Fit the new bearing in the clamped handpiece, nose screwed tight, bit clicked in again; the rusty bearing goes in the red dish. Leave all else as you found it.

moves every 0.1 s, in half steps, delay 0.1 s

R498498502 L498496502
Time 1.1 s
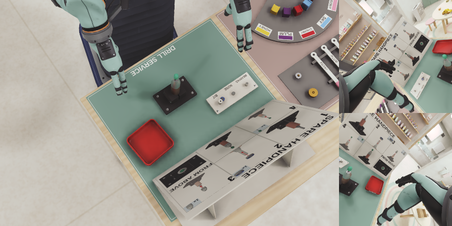C573 R471746355500600500534500406081t513490603i518589604m503590605e435757416 L542742380500600500465500594081t513510603i518411604m503410605e586716452

B500495504
B499484516
B498469531
L484494498 B498457542
B498448550
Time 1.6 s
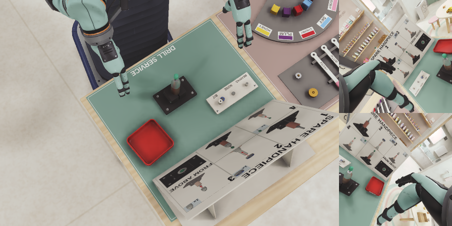C573 R470746352499600500542500409081t513490603i518589604m503590605e427757410 L538742384499600500458500591081t513510603i518411604m503410605e575716458

B498445554
B498447551
B498455544
B499467533
B500482518
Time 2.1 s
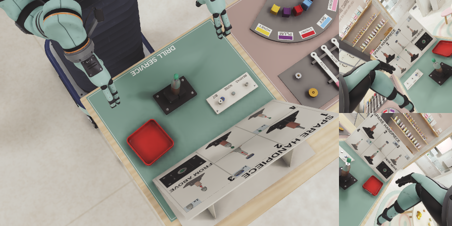C573 R464747345500600501557500418081t513490603i518589604m503590605e415757396 L526741388500600500443500582081t513510603i518411604m503410605e552716470

hold
hold
hold
hold
hold
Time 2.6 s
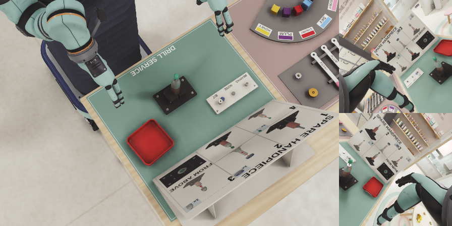C573 R467746346499600500558500419081t513490603i518589604m503590605e414757395 L528742389499600500442500581081t513510603i518411604m503410605e550716470

hold
hold
hold
hold
hold
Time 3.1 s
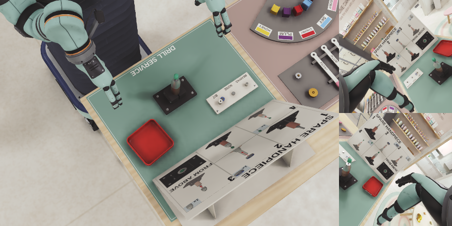C573 R466747345500600500558500419081t513490603i518589604m503590605e414757395 L527742389500600500442500581081t513510603i518411604m503410605e550716470

R496502502e493504489 L496502502
R496516500e479518470 L496514500e508498499
R498532498e470534455 L496530498e514502497
R498544498e467542451 L498544498e514516497
R498552500502500500500e459542448 L500552500e512526497
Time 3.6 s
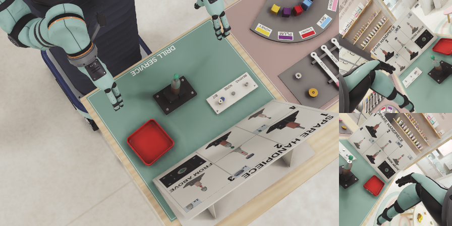C573 R466754345499600500558500418081t513490603i518589604m503590605e408763386 L527749388500600500442500581081t513510603i518411604m503410605e553718470

R498544502e472538455 L498544502e511526495
R498536502e480536462 L498536502e511526493
R498534502e484534462 L498534502e511526493
R498534502e478530454 L498532502e513522493
R498526502e490532461 L498526502e513518491
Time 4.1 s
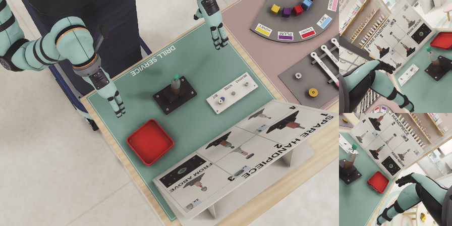C573 R466766345499600500558501418081t513490603i518589604m503590605e401773375 L527761389500600500442500581081t513510603i518411604m503410605e556725469

R498512500500500498500e501522470 L498512502e513506491
R498498500e495504473 L496498502e507496495
Re492492483 Le500494498
L498496504
R496500504
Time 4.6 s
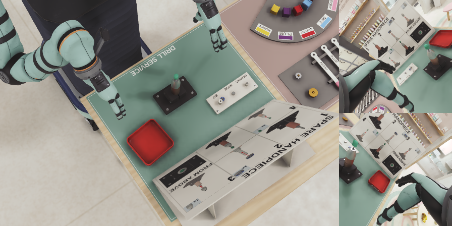C573 R466767345500600500558500418081t513490603i518589604m503590605e400776370 L527763388500600500442500581081t513510603i518411604m503410605e558725468

hold
Rm500499500
Ri498500500m500487500
Ri497500500m500460488
Ri496500500m501453471
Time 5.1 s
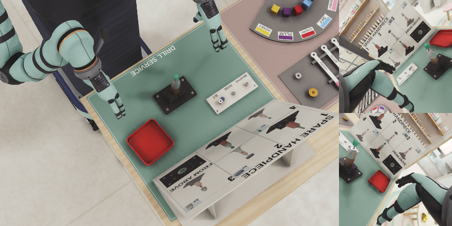C573 R466768345500600501558501418079t513490603i516589604m503573604e400776370 L527763389500600500442500581081t513510603i518411604m503410605e558725468

Ri497500500m502464460
Rm502484469
Ri499500500
Rm500499494
Rm500500498
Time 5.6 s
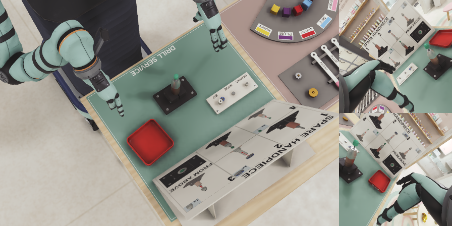C573 R466768345500600501558501418061t513489603i513589604m505537563e400776370 L527763389500600500442500581081t513510603i518411604m503410605e558725468

hold
Li501500500
Lm501500500
Li502500500m502500500
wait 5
R508494505498496500500t500505501i500495501 L498498500500504500500t500495501i500508501m500506500
R521492510498494500500t500511501i500489501 L498496498500510500500t500489501i500514501m500511500
R542488518498490500500t500512501i500489501 L503496494500518500500t500488501i500514501m500512500
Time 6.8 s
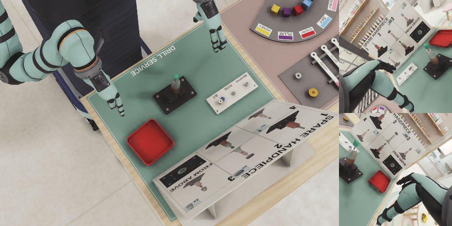C573 R467767346500600500559500420057t513492604i513586605m505537562e401775369 L527763388500600500444500583080t513508604i520416605m505414605e558725469

R562482526498484498500t500513500i500488500 L505496492500526500500t500488500i500511500m500512500
R575478531498478496500t500512500i500487500 L507494491498532500500t500489500i500511500m500512500
R583478534498476496500t500512500i500488500e543458466 L507494489498536500500t500488500i500510500m500512500
R585478534498476496500t500513500i500488500e542448458 L505494488500536500500t500494500i500502500m500503500
R583478534498476496500t500511500e545450468 L505496488500536500500t501477496i499510498m500510498
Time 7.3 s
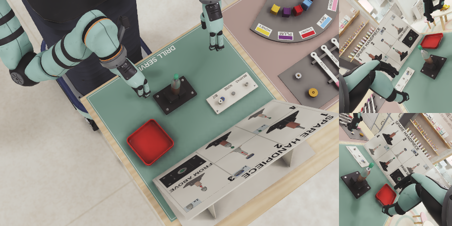C573 R487763354501600498573498431028t513511605i513566605m505537562e414766363 L529762386500600500469500595043t513489605i520434606m505432605e558726473

R581480534496476496500t500508500e541444470 L505494488498536500500t500498500i500502500m500504500
R575486531496476496500t500502500i500496500e536452477 L505494490498536500500t500491499i500507499m500507499
R552506521500484496500t500499500i500499500 L503494490500536500500t499507501i501497501m500499501
R529526513500492496500t501511497i501487497m500500499 L503496490500536500500
R511530507t500502500i500499500m500499500 L503494488500536500500
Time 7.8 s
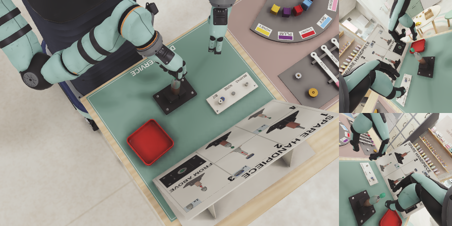C573 R506763361503600497584496446016t513519605i513559605m505537562e422757360 L531762382500600500503500600030t513481604i520439605m505438605e558727474

R502528502t501510498i501491498m500500499 L503494488500536498500i500499500
R498522500t499496501i499505501m500500501 L503494488500536498500
R496516500 L505496488500536500500
R496508500t499494501 L505496488500532500500
Rt500497501 L503494490500528500500
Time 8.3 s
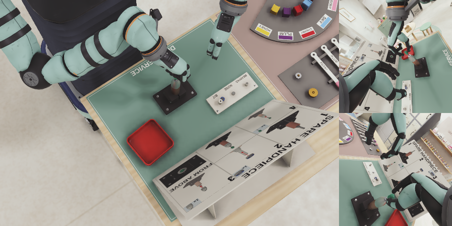C573 R507770361504600496584494446011t513522604i513556605m505537563e420760361 L533761379500600500537500593036t512485604i520437606m505437605e557728470

Rt500499500 L503494494500522500500
L500496496498514500500
hold
hold
hold
